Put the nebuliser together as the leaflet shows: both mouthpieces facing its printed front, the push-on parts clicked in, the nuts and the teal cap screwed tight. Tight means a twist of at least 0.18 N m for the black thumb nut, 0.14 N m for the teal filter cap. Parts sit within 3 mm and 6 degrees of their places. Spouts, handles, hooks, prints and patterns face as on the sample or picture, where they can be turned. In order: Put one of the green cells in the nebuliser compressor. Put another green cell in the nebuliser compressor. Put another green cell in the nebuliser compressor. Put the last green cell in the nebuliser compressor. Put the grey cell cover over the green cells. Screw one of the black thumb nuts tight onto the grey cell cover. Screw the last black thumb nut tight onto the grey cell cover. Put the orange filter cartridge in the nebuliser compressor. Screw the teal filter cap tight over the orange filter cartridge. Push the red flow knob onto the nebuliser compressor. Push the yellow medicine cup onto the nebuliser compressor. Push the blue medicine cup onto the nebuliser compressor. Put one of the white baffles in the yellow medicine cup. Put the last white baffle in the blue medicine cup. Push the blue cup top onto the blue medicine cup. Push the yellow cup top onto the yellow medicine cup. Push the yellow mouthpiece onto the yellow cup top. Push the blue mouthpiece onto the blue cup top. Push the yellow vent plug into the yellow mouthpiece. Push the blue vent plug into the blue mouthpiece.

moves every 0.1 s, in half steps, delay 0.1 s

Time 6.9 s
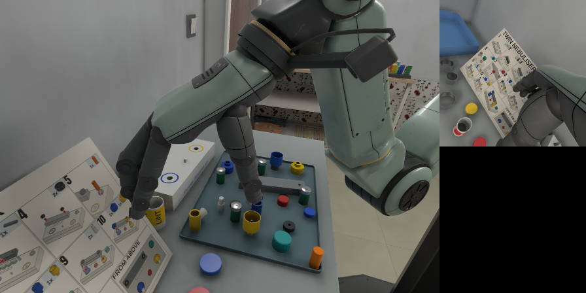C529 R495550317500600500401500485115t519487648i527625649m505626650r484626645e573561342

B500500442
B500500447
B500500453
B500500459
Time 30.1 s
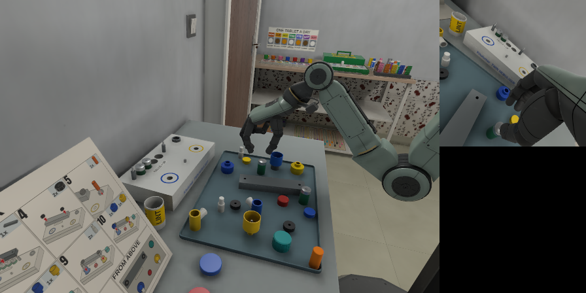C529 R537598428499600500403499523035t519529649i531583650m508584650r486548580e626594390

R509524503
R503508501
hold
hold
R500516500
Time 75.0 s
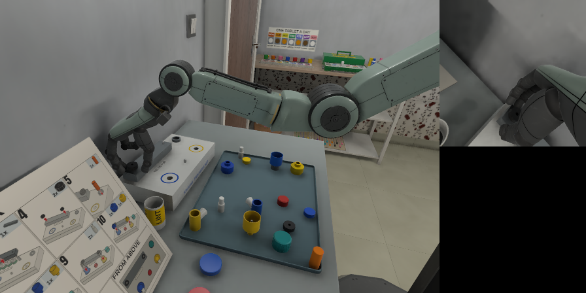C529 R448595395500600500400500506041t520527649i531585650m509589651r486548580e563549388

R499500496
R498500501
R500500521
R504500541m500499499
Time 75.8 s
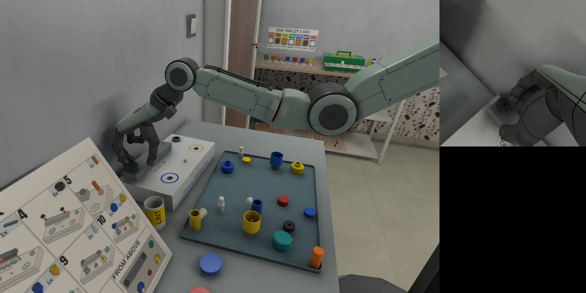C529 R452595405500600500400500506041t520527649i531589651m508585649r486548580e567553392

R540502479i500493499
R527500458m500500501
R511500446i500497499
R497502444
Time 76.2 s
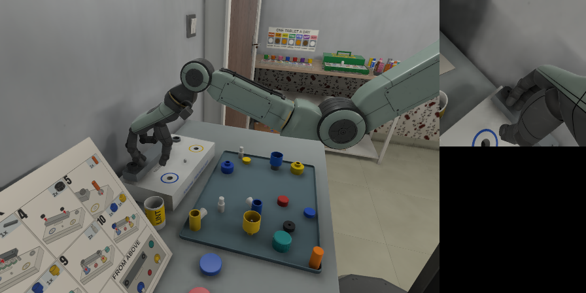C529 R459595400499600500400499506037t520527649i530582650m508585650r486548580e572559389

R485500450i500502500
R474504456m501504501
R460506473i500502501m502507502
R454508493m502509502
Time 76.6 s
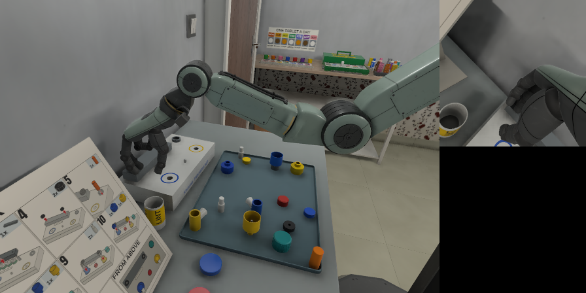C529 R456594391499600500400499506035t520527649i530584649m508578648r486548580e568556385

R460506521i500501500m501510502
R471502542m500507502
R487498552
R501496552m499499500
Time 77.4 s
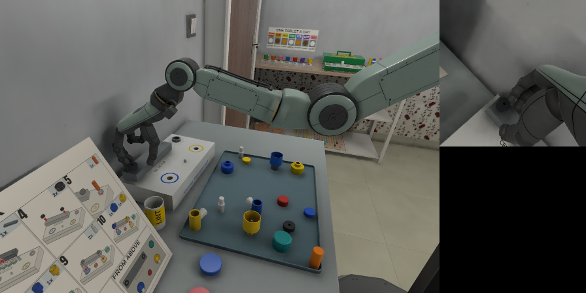C529 R452595405500600500400500506041t520527649i531588650m508586650r486548580e567553393

R539500477i500494500
R527500458i500494499
R511502446i501497499
R498504446
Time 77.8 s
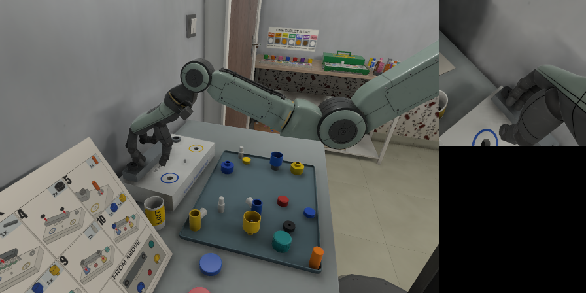C529 R459595400499600500400499506037t520527649i530582650m508585650r486548580e572559389

R485500452i500502500
R473504454i500503501
R460506471m502507502
R452506494m501509503
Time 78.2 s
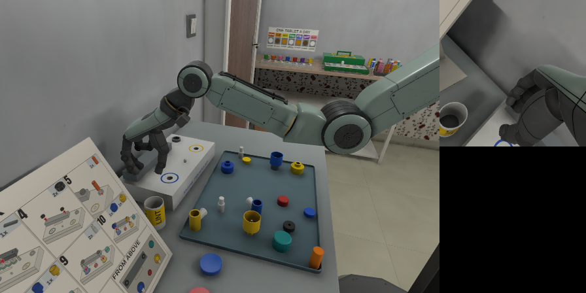C529 R457594392499600500400499506035t520527649i531583650m507579648r486548580e570558386

R458506521m501510503
R473502540m500507502
R488498529
R497496511m500499500
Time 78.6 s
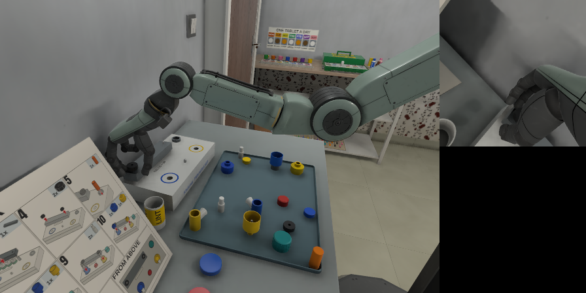C529 R449595394500600500400500506040t520527649i531585650m509588651r486548580e564550387

Rm500496499
R497500499
R497500499m499497499
R501500502
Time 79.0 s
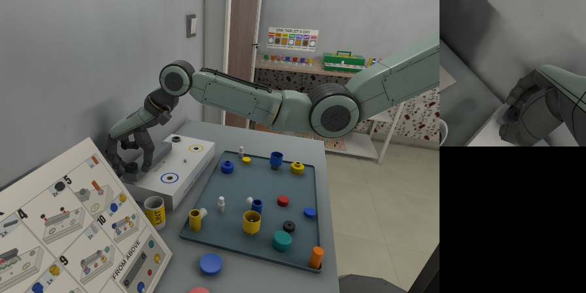C529 R448595395500600500400500506039t520527649i531585650m509586650r486548580e563549388

R502500520
R504500539
R512500546
R523500541
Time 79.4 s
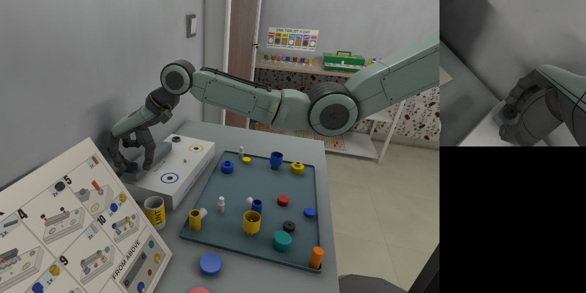C529 R448595399500600500400500506039t520527649i531585650m508585650r486548580e563549390

R539500524i499497499
R547500502
R540500479i499494499
R527500458i500494499
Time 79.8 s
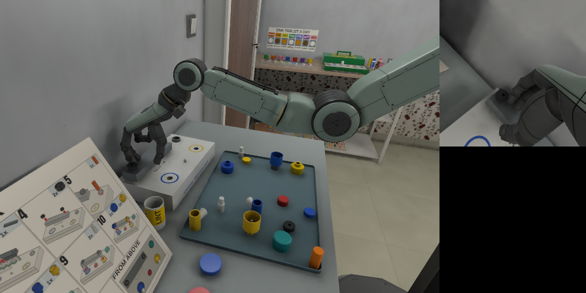C529 R457595405499600500400499506040t520527649i530587650m508585650r486548580e571557392

R511502446
R497504444
R485500450i501502500
R476504455m501504501
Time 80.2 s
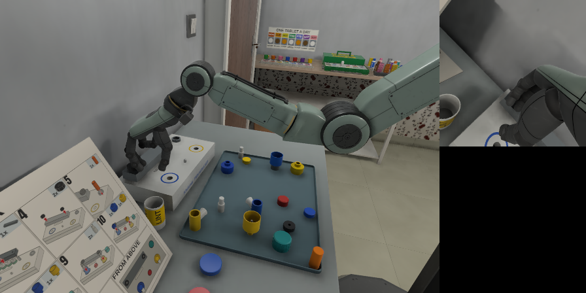C529 R459595396499600500400499506035t520527649i530582649m507581649r486548580e572559388

R460506473m502508502
R452508494i500501501m502509503
R458506521m501510503
R473502542m500507502
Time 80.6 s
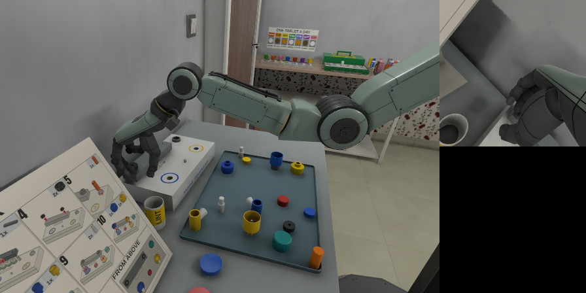C529 R452595390500600500400500506037t520527649i531584650m509583649r486548580e566553385

R488498550m499502501
R501498550m499499500
R512498545m499497500
R523500539m500497499
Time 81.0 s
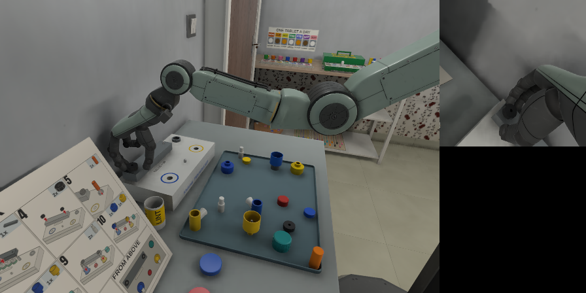C529 R449595401500600500400500506041t520527649i531586651m508588651r486548580e564549391

R538502522i499497499
R546500507i499496499m500498499
R534500500i500494499
R509500503i500495499
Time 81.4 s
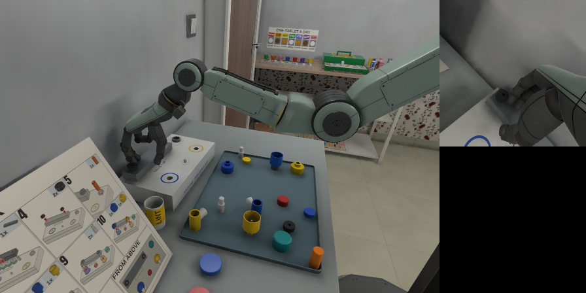C529 R456595406499600500400499506039t520527649i530586650m508585650r486548580e570556392

R476500505i500499500
R452500500i500501500
R449502470
R460502443500496500500
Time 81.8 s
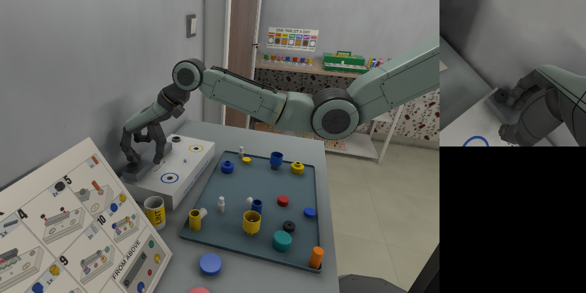C529 R452596406500600500400500506038t520527649i530583650m508585650r486548580e566551393

R478502455501478502500i500501500
R492502481501458502500
R499500503501448502500
R500498506498446501500
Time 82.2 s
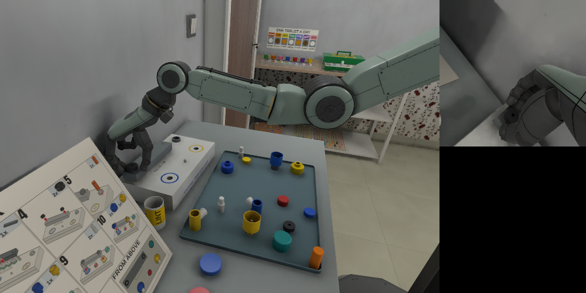C529 R446596398500600501401500484038t520527649i531585650m508585650r486548580e559542393

R501498502498454501500
R499498498498462501500
R500500500500466500500t498502500
R499498503500478500500
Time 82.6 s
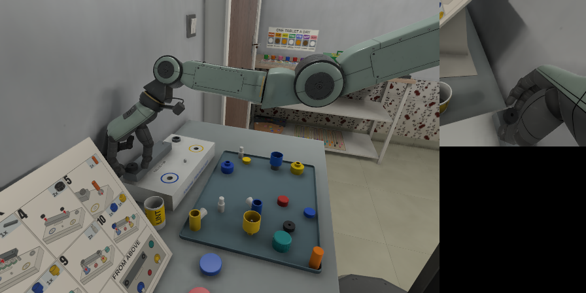C529 R446596398500600500410500456041t522525649i531585650m508586650r486548580e555534397

R499498504t496504499
Rt494505499
hold
R497498505t494503499i500499500m500499500
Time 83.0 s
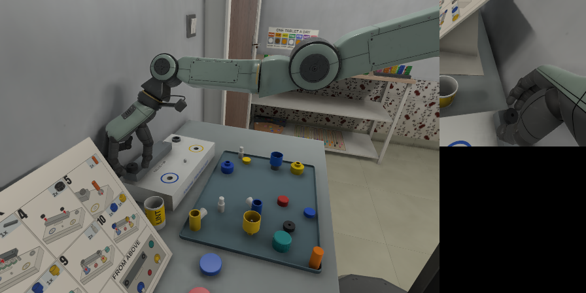C529 R447596398501600500415500447041t523525649i531585650m508586650r486548580e553527399

R496498508501504502500t496502499i500496500
R496496508501506502500
R497496505500502500500t496502499i500496500
R497498503500496500500t496501499i500496500
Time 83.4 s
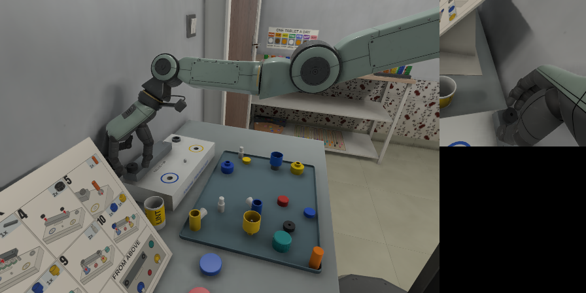C529 R446596398500600500414500450041t523524649i531582650m508586650r486548580e553529399

Rt496501500i500496500
R500500500500502500500i500496500
R499500498500514500500i500496500
R501500497500528500500i500496500
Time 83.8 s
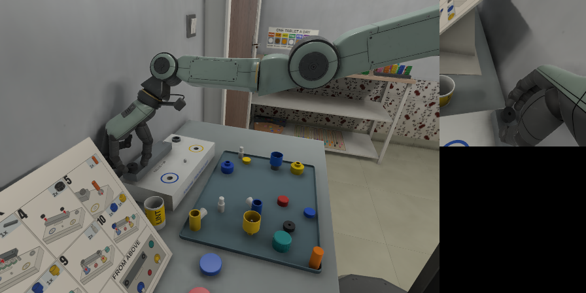C529 R446596399500600499414500449037t519525649i531577650m508585650r486548580e552527400

R501500497500534500500i500495500
R500500500502540499500t500502500i500499500m500499500
R501500502502550499500t501510499i499497499m500496499r500500498
R500500500500556500500t501517497i499494498m500492498r500500496
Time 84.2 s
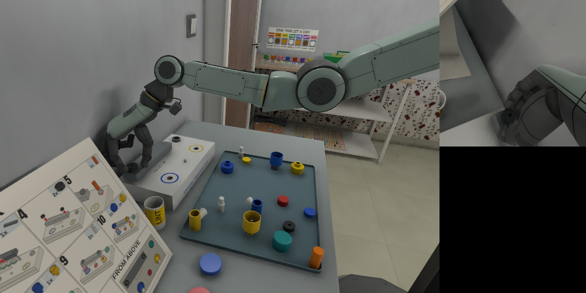C529 R446595398500600500403500477035t519525649i531574650m508585650r486548580e559542394

R500500500501558502500t502520495i499492497m500491497
R501500502502558499500r500500496
R499500504502558499500t501515496i498489497m500494498r500500497
R499500503502560499500r500500497
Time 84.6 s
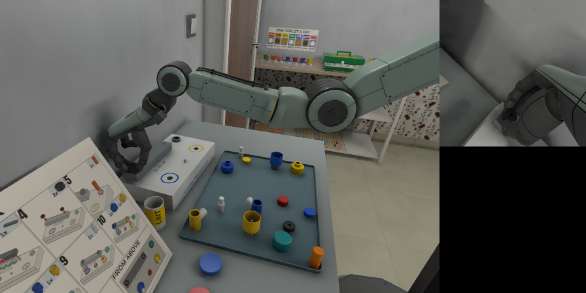C529 R446596398500600499402500521019t520536647i531573649m508575647r486548575e562547387

R499498503502560499500r500501497
R499500504502558499500t502516496i498488496m500497500r500501497
R499500504500558500500m500497500r500501497
R501500504500554500500t503517496m500497500r500501497
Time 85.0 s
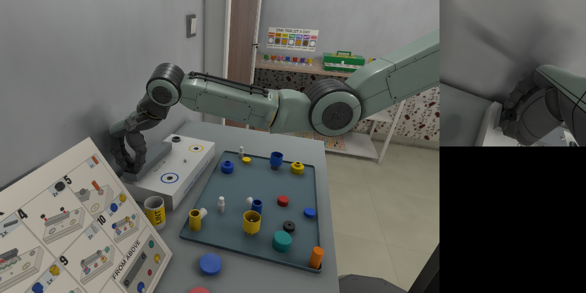C529 R446596398500600500421500561018t519535648i531571650m508573647r486549571e558543380

R501500502502546499500
R499500503501538497500
R499500503499530498500r500502499
R500500500500516500500
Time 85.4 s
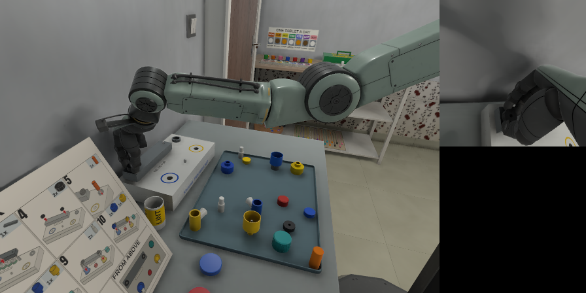C529 R446595398499600500443500582018t519535648i531570650m508573648r486550569e553534377

Rt505518495i498489497r500501499
hold
R501500502499500498500
hold
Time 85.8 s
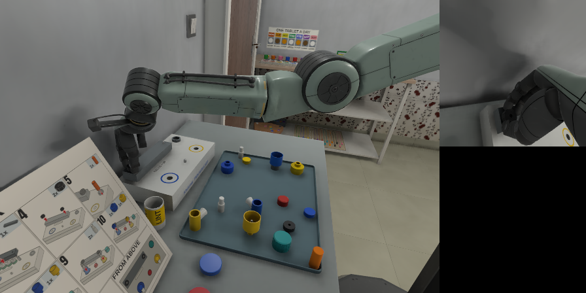C529 R446595398499600500449500586018t519535648i531570650m508573648r486552568e552530376

hold
R500500500500494500500t503511497i498493498
R500500500500492500500t500502500i500499500m500499500
R501502502500492500500t500499500i500501500m500501500
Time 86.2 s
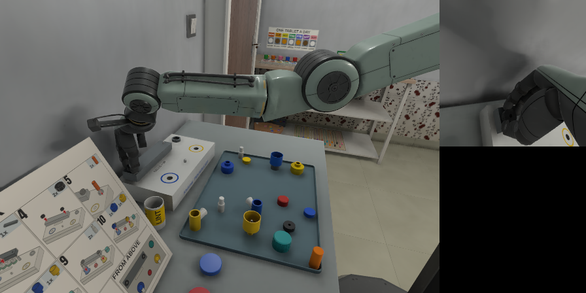C529 R446595398499600500447499585018t519535648i531571651m508573648r486552567e552532376

R500502500499494498500
R500502500499496498500t500500499i500501500m500502500
R500502500500492500500t500499500i500501500m500502500
R500500500498474501500t500496500i500504500m500505500
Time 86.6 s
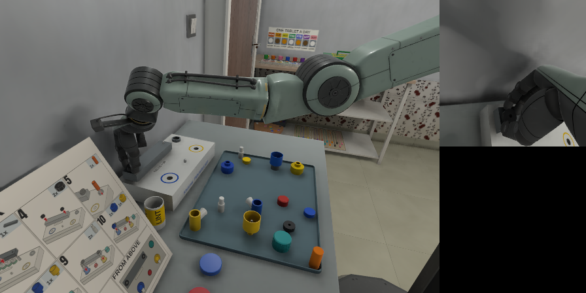C529 R446595399500600500444500583022t519532648i532572651m508574648r486552567e553534377

R500500500500454500500t500492500i500511499m500509501r500498505
R501500502500444500500t500494500i500513499m500509501r500497507
R500500500498438501500t500498500i499509499m500505501r500497508
R500500500498438501500i499503500m500502501r500499507
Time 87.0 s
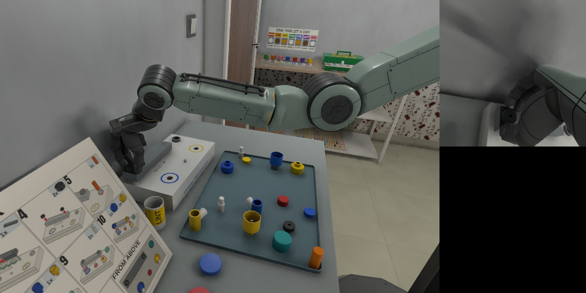C529 R446595398500600500422500563037t519526648i532582650m508582649r486549572e558543380

R500500500498438501500t500502501r500500505
R500500500498438501500
R500500500498438501500t500501500
R500500500498438501500r500500501
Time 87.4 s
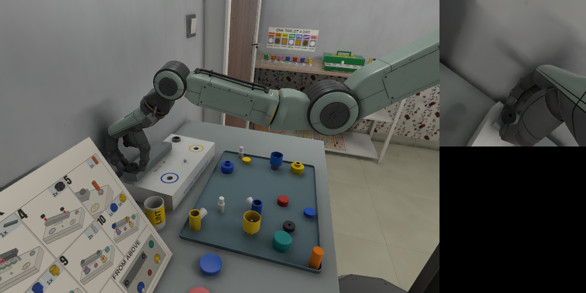C529 R446595398500600500402500520038t519527649i531585650m508584650r486548579e562547387

R499498503498438501500
R499498503498444501500
R500498500498454501500
R500500500498462501500
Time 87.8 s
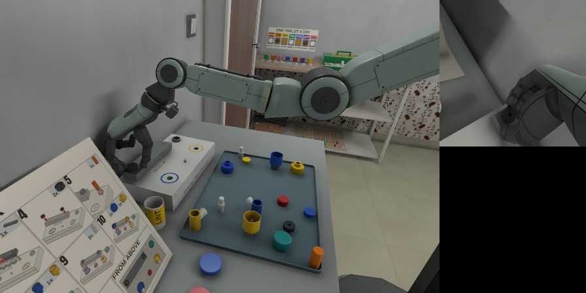C529 R446596399500600501404500471038t519528649i531585650m508584650r486548580e557538396

R499500498498464501500
R500498500500474500500
hold
hold
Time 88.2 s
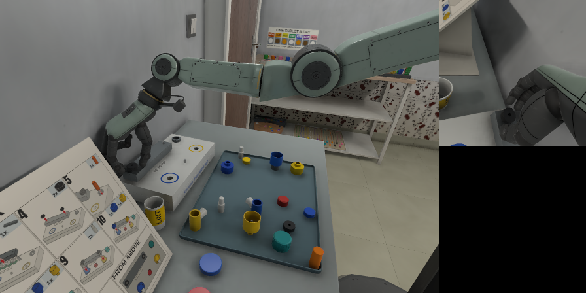C529 R446595399500600501413500450038t519528649i531585650m508584650r486548580e553529399

R501500497
R503502497499504498500t500503500i500497500m500496500
R503502497499506498500t500505500i500496500m500495500
R501500497500502500500i500496500m500495500
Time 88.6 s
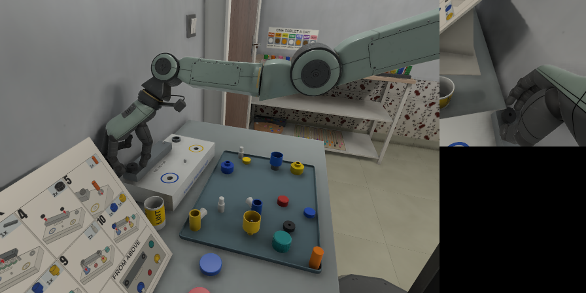C529 R446596398500600500413500451037t519528649i531584650m508584650r486548580e554530399

R501500497500496500500t500504500i500496500m500495500
Rt500504500i500496500m500495500
R501500502500504500500i500495500m500495500
R501500502500520500500t500504500i500495500m500495500
